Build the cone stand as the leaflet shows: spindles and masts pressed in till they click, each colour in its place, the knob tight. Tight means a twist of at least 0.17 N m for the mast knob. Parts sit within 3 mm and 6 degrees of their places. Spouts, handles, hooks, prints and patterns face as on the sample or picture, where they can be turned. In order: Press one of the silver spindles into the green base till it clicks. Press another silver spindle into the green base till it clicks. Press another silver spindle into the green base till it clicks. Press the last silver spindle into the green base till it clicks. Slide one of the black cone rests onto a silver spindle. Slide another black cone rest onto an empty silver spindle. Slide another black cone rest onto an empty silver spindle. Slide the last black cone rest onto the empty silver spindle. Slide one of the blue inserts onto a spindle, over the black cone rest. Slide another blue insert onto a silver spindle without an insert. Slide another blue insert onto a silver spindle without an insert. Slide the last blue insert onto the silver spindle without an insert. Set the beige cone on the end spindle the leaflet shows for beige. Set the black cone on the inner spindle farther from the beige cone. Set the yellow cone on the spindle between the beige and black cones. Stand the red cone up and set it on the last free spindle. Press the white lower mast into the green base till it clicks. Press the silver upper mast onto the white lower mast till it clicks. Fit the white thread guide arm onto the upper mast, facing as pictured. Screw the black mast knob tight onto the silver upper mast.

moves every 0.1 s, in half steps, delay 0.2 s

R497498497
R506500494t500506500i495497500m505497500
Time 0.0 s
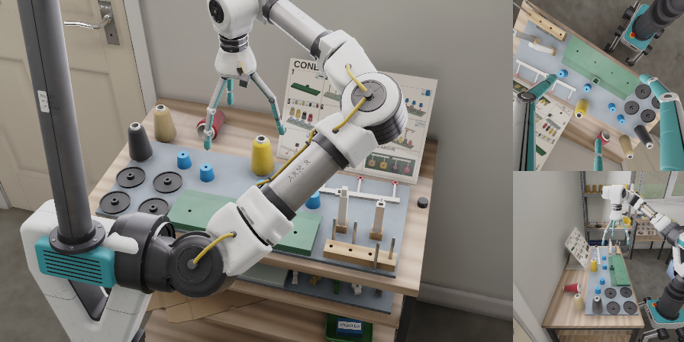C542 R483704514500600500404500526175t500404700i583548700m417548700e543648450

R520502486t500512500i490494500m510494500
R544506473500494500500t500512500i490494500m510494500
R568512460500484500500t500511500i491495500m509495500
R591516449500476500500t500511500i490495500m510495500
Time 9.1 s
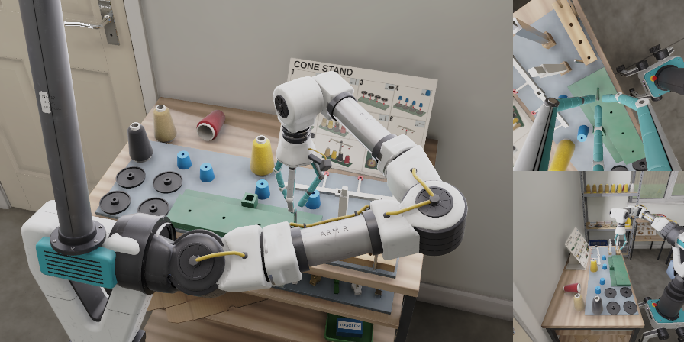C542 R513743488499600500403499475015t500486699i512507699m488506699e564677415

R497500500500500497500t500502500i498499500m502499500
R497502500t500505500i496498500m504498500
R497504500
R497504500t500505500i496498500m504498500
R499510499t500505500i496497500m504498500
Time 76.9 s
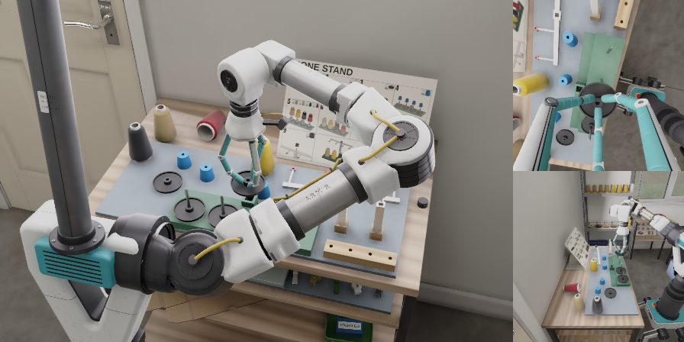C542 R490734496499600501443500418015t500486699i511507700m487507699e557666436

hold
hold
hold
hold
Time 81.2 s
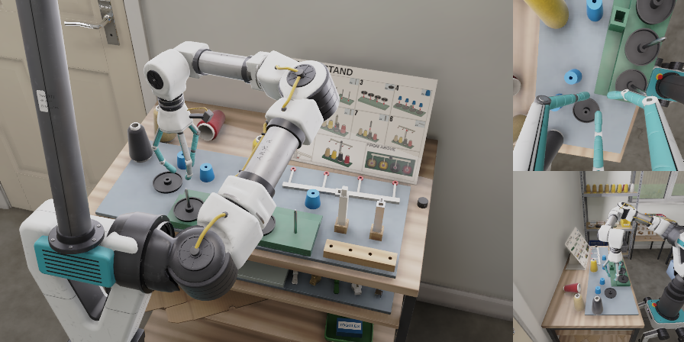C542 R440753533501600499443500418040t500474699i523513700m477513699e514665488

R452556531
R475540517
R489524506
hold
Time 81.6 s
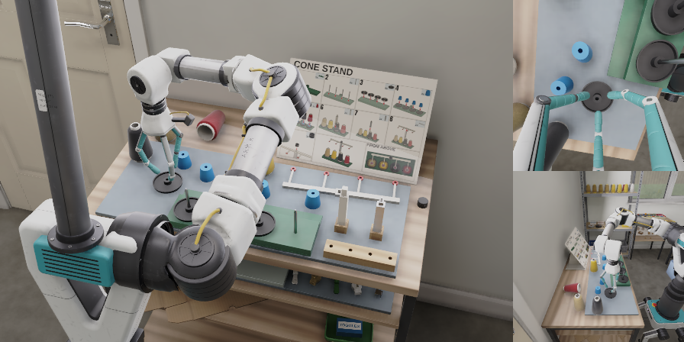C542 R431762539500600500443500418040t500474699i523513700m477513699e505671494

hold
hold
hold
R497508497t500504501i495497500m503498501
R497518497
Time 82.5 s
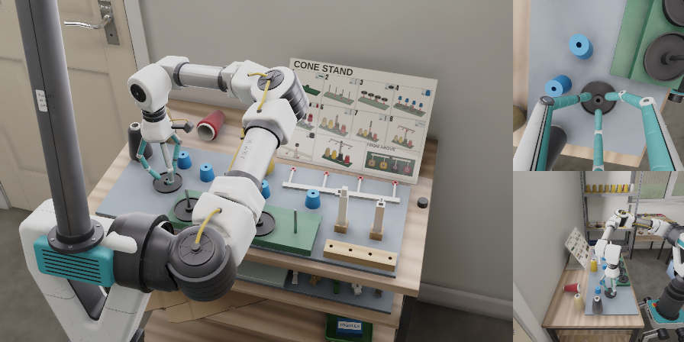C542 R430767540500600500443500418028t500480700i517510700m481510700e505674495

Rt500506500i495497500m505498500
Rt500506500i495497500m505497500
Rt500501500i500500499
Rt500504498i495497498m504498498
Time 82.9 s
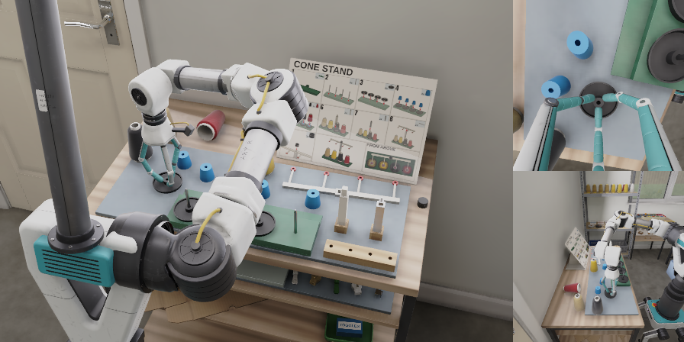C542 R430768540500600500443500418017t500486701i513508700m487508700e505674495

Rt500509496i490494496m509495496
R497496497i488493496m510494496
R497482497
R500462497e503480494
R513436490e517462483
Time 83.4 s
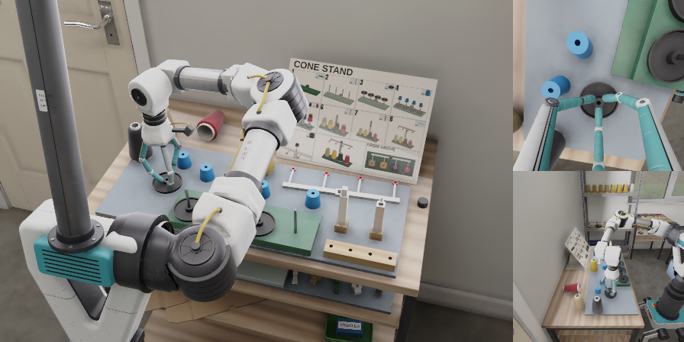C542 R430768540500600500443500418016t500487699i512508699m487508700e505674495

R531414480
R558410462
R582418446
R602434435
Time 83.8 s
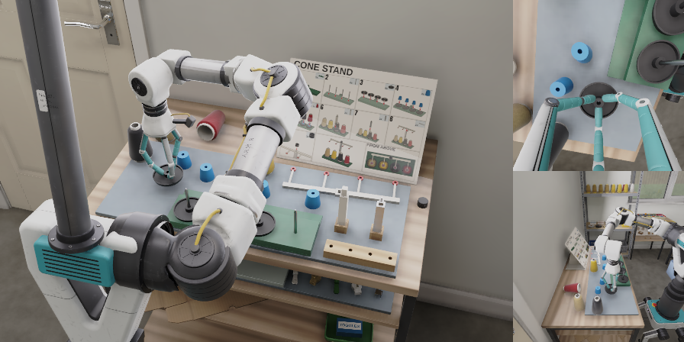C542 R434757537500600501443501418015t500487699i512508699m487508700e509667491

R610446429
R613452427
R613456427i489493496m511493496
R615458425
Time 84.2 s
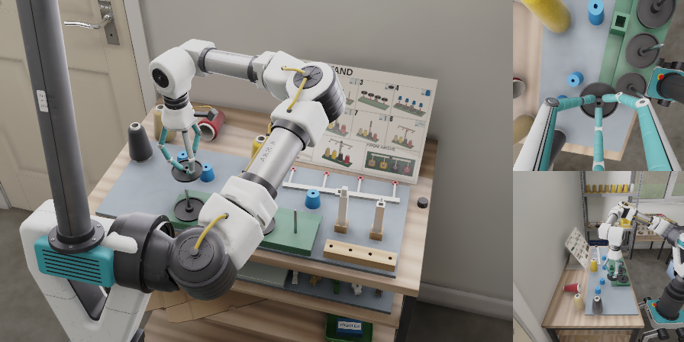C542 R451747527500600501443501418015t500487699i512508699m487508700e526662479

R616458427
R615458425e591500387
R615458425
R615458425
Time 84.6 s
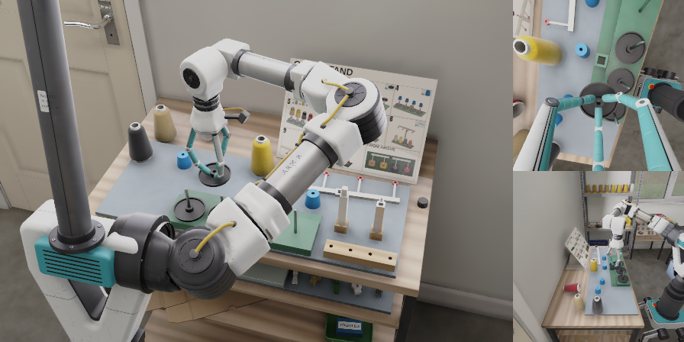C542 R470741515500600501443501418015t500487699i512507699m487508700e542662462

R613458427
R615460428
R613460427
R615466425e551540373
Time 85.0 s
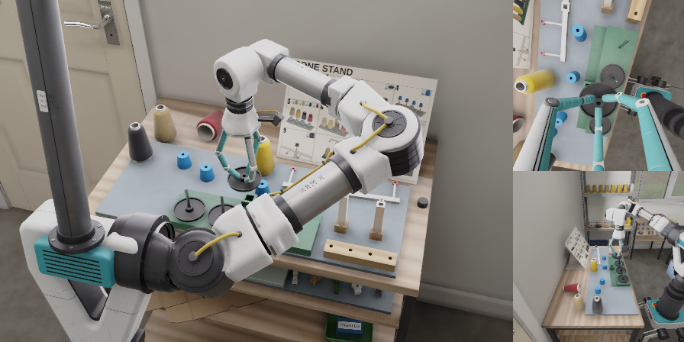C542 R489735504500600501443501418015t500487699i512507699m487508700e554664442

R613478427e541544377
R598512436
R576544449
R545560469
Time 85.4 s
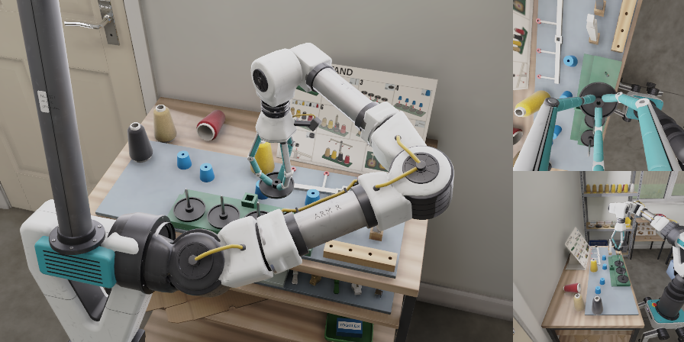C542 R508731492500600501443501418015t500487699i512507699m487508700e562671423

R521556484
R504536493499500499500
hold
hold
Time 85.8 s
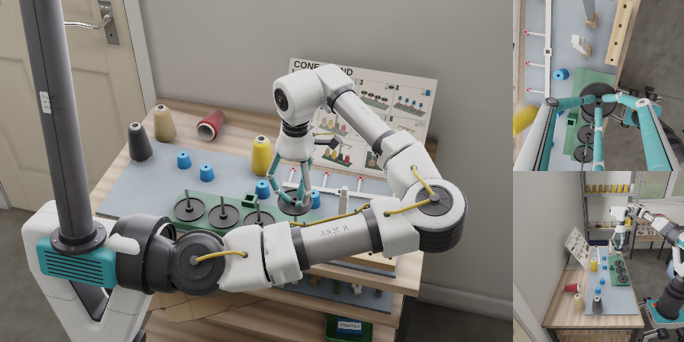C542 R514740488500600500443500418015t500487699i512507699m487508700e564678416

hold
hold
R499510499499500501500
R500526500
R500546500497500503500
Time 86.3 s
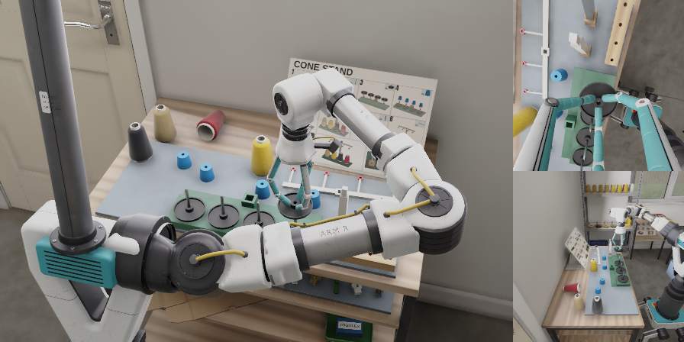C542 R514741488500600500443500418015t500487699i512507699m487508700e564678416

R500562500
R499580499t500507498i490494496m512494495e504522496
R499590499
R499580499
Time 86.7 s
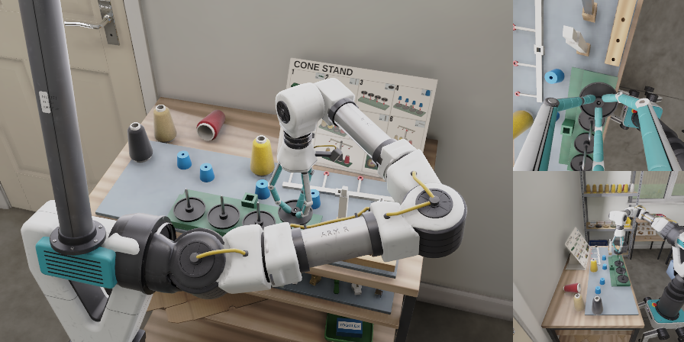C542 R514751488499600498443498418015t500487699i512507699m487508700e565681416

R499562499
R499536499
hold
hold
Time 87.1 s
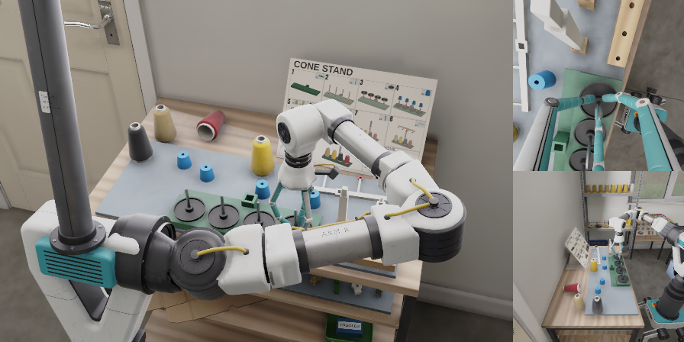C542 R514762488499600498443498418015t500487699i512507699m488508699e565683416

hold
hold
Rt500504499i495497498m505497498
R497498500t500499500i500500501m501500500
R497496500i501500500m499500500
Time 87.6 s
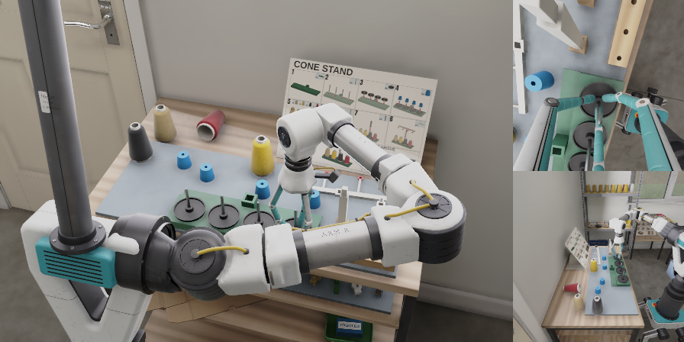C542 R514763488499600499443498418015t500487699i512507699m488508699e565684416

R497492500t500498500i501501500m499501500
R497478497t500498500i502501500m498501500
R497458497t500497500i502501500m498501500
R496428499t500492500i506503500m493503500
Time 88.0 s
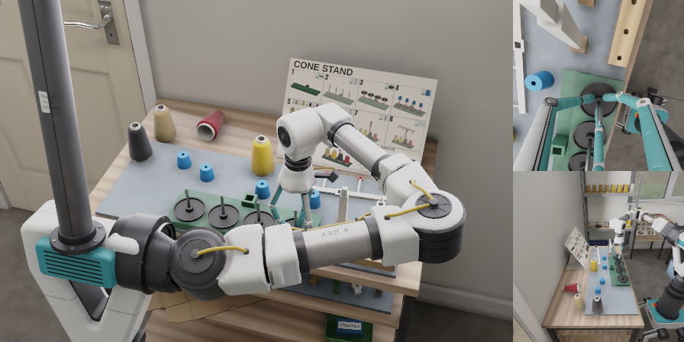C542 R514762488499600498443498418020t500485700i514508700m486509699e565684416

R497402500m495502500
R501382510m496502500e494464500
R507380521
R518420552
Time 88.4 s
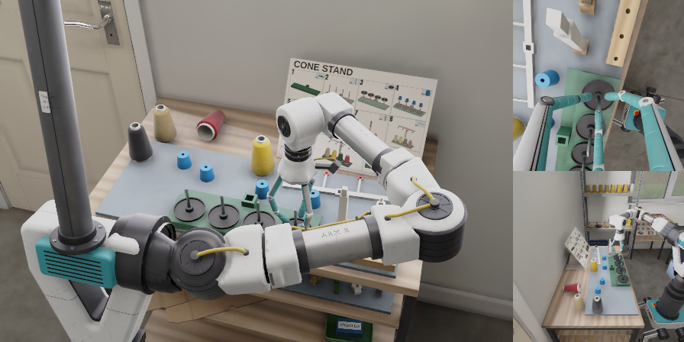C542 R514751489499600499443498418033t500477700i520511700m480512700e565680416

R531474582500500497500
R541526603
R544556609
R542570602503500497500e489508562
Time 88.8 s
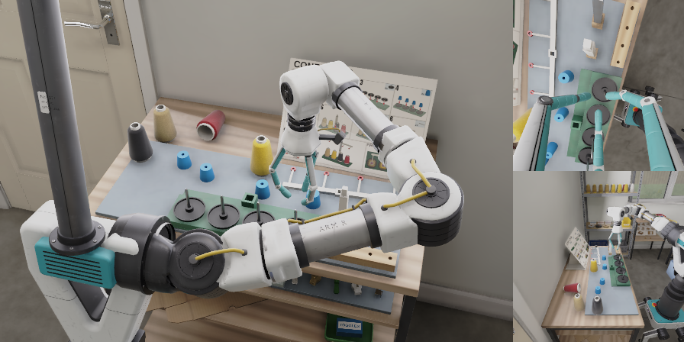C542 R518740497499600499443498418035t500476700i520512700m479512700e563675424

R537576588e489512557
R527568564e491514542
R517556540e496516527
R507534518e499512513
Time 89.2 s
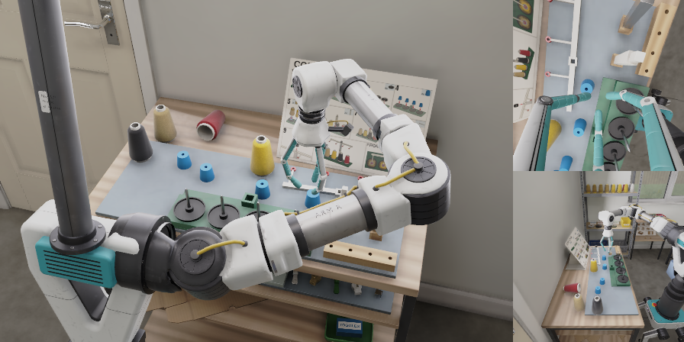C542 R525751513500600499443499418035t500476700i520512700m479512700e561676434

hold
R499504501
hold
hold
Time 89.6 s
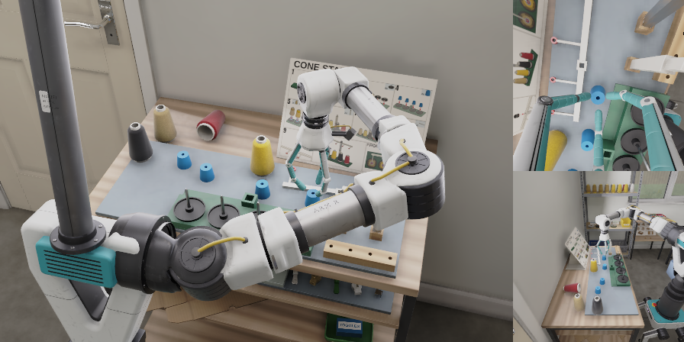C542 R526757517500600499443499418035t500476700i520512700m479512700e560678436

hold
R496514499
R496530499
R497544497
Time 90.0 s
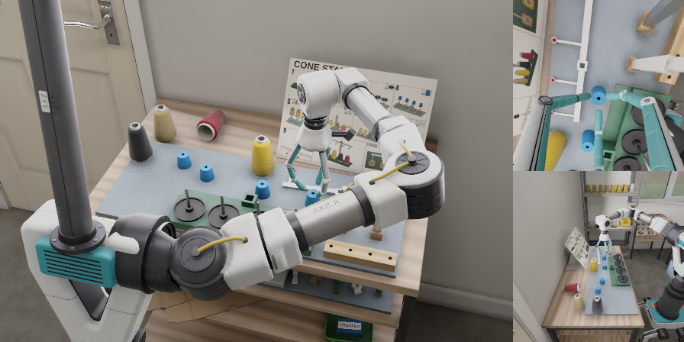C542 R526758517500600500443500418035t500476700i520512700m479512700e560678436

R499544499
R497532497
R497516500503500500500
hold
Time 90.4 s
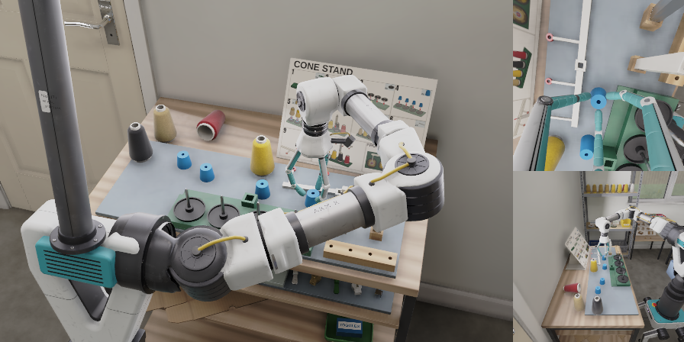C542 R526764517500600499443500418035t500476700i520512700m479512700e561680436

hold
R497498497
hold
Rt500505500i495497500m504497500
